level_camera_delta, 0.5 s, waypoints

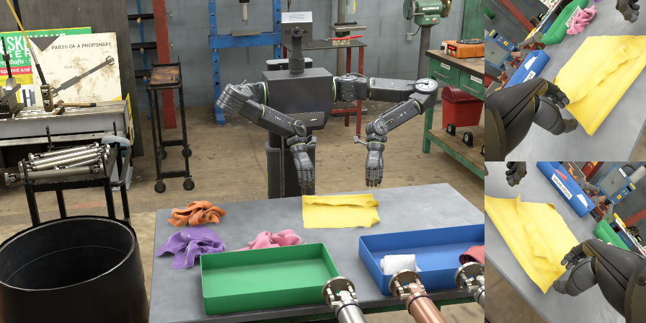R 208 838 1865, -1 100 3, 28 3 -96, 30, tips 13 18 104, 17 61 105, 3 61 105, -11 61 102, -23 63 91. L 440 838 1849, 1 100 2, 30 -2 96, 30, tips 13 -18 104, 17 -61 105, 3 -60 105, -11 -61 102, -23 -63 92. Base. Camera 1735, -2 37 93, 100 4 0

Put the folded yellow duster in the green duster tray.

R501503492501500500501t499499500i501500501m500500500r500500501l500500500 L501504492501500500501t500500500i501500501m500500501r500500501l500500500 B502500500
